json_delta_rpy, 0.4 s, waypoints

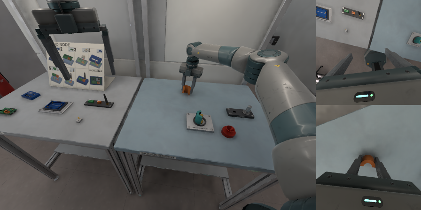R 765 -382 28, 0 0 -100, -74 -67 0, 49. L 554 96 322, 0 0 -100, 0 -100 0, 128. Camera 138 -22 518, 72 -18 -67, -25 -97 0

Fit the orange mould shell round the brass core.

{"right": {"position": {"x": -51.0, "y": 2.5, "z": 40.0}, "rotation": {"roll": -0.1, "pitch": 0.0, "yaw": -12.3}, "grip": 0.28}, "left": {"position": {"x": 0.0, "y": 0.0, "z": -0.1}}}
